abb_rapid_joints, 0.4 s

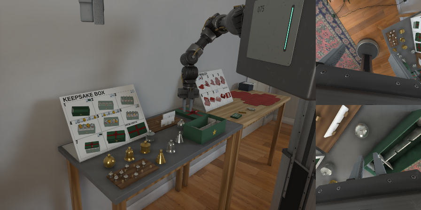R joints 56 95 -106 115 -43 -16 6, 206 -573 140, 0 0 -100, -99 -11 0, 25. L joints 130 6 -116 72 -84 44 149, 570 116 574, 1 0 -100, 0 -100 0, 110. Torso joints 876. Base. Camera 485 585 546, -9 -95 -31, -100 9 3
T_ROB_R: MoveAbsJ [56.3,95.4,-105.8,114.9,-42.5,-15.8,5.9], vmax, fine, tool0;
T_ROB_R: g_MoveTo 24.6;
T_ROB_L: MoveAbsJ [129.9,5.8,-116.4,72.2,-83.6,43.7,149.4], vmax, fine, tool0;
T_ROB_L: g_MoveTo 110.0;
Set_torso [875.5];
Set_base [0.0,0.0,0.0];

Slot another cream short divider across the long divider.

T_ROB_R: MoveAbsJ [56.8,92.9,-104.0,106.2,-43.4,-10.6,21.3], vmax, fine, tool0;
Set_base [0.1,0.2,0.0];
